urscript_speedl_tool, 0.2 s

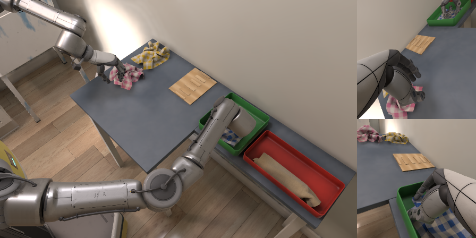R 66 941 602, -34 94 3, 2 -2 100, 14, tips 15 29 135, 16 72 135, 7 47 80, -11 43 71. L -332 845 789, 2 100 -7, -95 0 -32, 33, tips 15 -26 134, 25 -75 135, 7 -76 135, -11 -76 131. Base. Camera 968, -6 83 56, 100 7 0

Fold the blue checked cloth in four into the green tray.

speedl(in_tool([-0.006, 0.000, 0.011, 0.00, 0.00, 0.00]), a=5) # right
rq_move(221) # right
set_thumb([0.000, 0.000, 0.000]) # right
set_index([0.000, 0.000, 0.000]) # right
set_middle([0.000, 0.000, 0.000]) # right
set_ring([0.000, 0.000, 0.000]) # right
speedl(in_tool([0.000, 0.000, 0.000, 0.00, 0.00, 0.00]), a=5) # left
rq_move(173) # left
set_thumb([0.000, 0.000, 0.000]) # left
set_index([0.000, 0.000, 0.000]) # left
set_middle([0.000, 0.000, 0.000]) # left
set_ring([0.000, 0.000, 0.000]) # left
set_base([0.000, 0.000, 0.00])
